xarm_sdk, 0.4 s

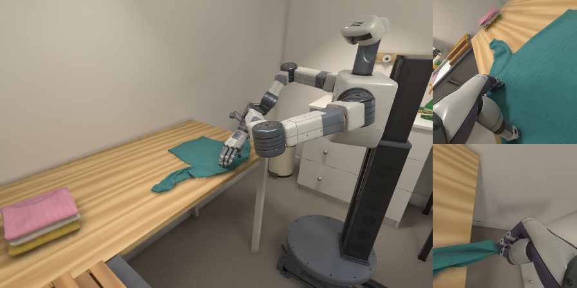R 499 -156 804, 0 0 -100, 67 -74 0, 0, tips 13 39 125, 22 50 126, 3 49 126, -12 47 121, -27 49 109. L 512 231 795, 1 1 -100, -44 -90 -2, 96, tips 16 9 123, 21 -104 124, 4 -105 125, -12 -105 122, -28 -103 103. Base. Camera 232 1142 1315, 33 -85 -42, -93 -36 1
right.set_servo_cartesian([499.2, -156.4, 804.0, 179.9, 0.0, 42.4])
right.set_gripper_position(0)
right.move_thumb(13.4, 39.3, 124.7)
right.move_index(22.3, 50.0, 125.6)
right.move_middle(3.4, 48.9, 125.6)
right.move_ring(-12.4, 46.9, 121.4)
right.move_little(-27.1, 49.2, 109.3)
left.set_servo_cartesian([511.7, 231.2, 794.6, -179.1, -0.4, -26.1])
left.set_gripper_position(850)
left.move_thumb(15.7, 9.4, 122.9)
left.move_index(20.9, -104.3, 124.4)
left.move_middle(4.3, -105.1, 125.3)
left.move_ring(-12.4, -105.1, 121.8)
left.move_little(-28.0, -103.3, 102.9)
base.move(0.0, 0.0, 0.0)

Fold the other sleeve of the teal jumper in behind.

right.set_servo_cartesian([509.9, -156.5, 803.7, 180.1, -0.1, 45.4])
right.set_gripper_position(5)
right.move_thumb(19.5, 75.6, 105.4)
right.move_index(18.2, 28.5, 115.5)
right.move_middle(4.9, 38.6, 119.8)
right.move_ring(-12.4, 46.8, 121.4)
right.move_little(-27.0, 49.1, 109.3)
left.set_servo_cartesian([498.0, 235.9, 792.5, -179.5, -0.2, -26.0])
left.set_gripper_position(841)
left.move_thumb(14.7, 6.5, 123.4)
left.move_index(20.7, -104.5, 124.4)
left.move_middle(3.2, -102.8, 125.7)
left.move_ring(-12.4, -104.9, 121.2)
left.move_little(-28.1, -103.6, 102.7)
